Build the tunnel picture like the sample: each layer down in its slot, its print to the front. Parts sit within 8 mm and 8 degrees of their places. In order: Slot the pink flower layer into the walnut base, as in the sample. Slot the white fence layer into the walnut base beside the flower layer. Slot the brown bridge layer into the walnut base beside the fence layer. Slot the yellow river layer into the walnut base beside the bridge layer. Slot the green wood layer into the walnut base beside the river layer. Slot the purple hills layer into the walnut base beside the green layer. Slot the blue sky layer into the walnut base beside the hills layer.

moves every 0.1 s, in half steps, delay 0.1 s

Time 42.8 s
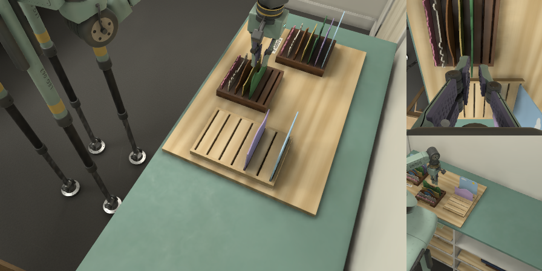C555 R537650418501600500590499457013e490607491

R487478389
R484486385
R484494383
R486500383
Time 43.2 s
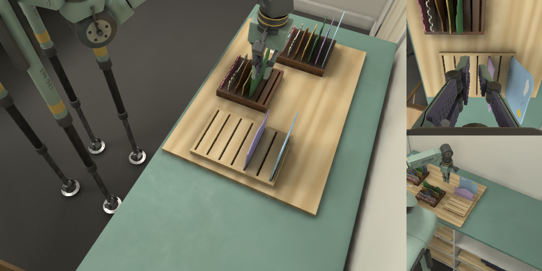C555 R535645398500600500590500457013e496603478

R486510383
R487522389
R490548411
R493570438
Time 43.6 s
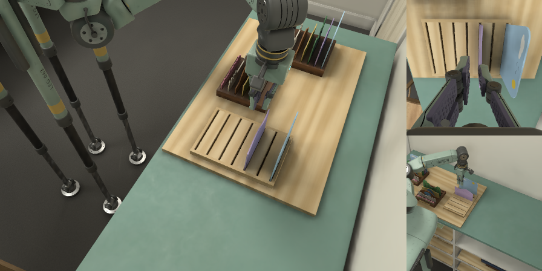C555 R532648372500600501590500457013e504604454

R497578470
R499570490
R500554500
R500538502
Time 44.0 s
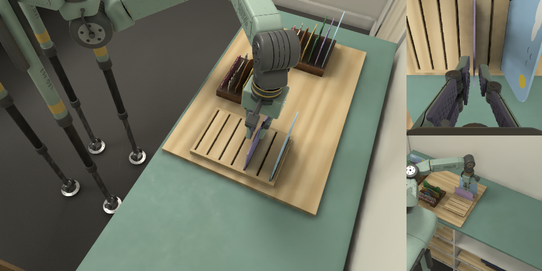C555 R531663366500600500590500457013e507610452

R500522502
hold
hold
hold
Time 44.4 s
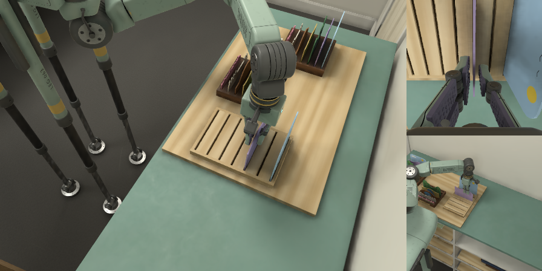C555 R531667366500600500590500457013e507611453

hold
hold
R500500500500500500487
hold
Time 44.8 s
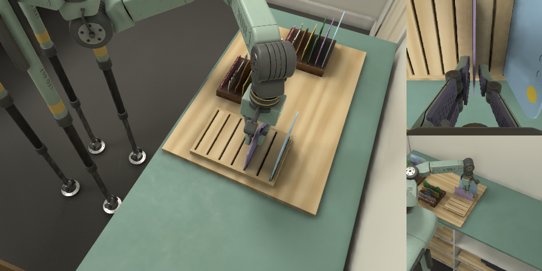C555 R531667366500600500590500457013e507611453

hold
hold
R500496500
R500484500
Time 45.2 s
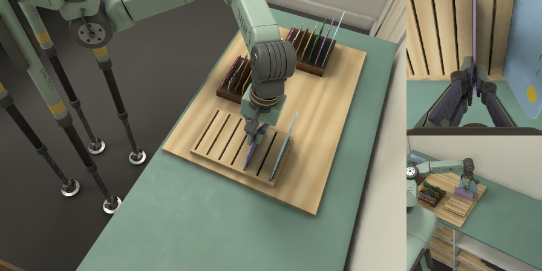C555 R531667366500600500590500457003e507611453

R500470500
R500448502
R503434510
R509438541
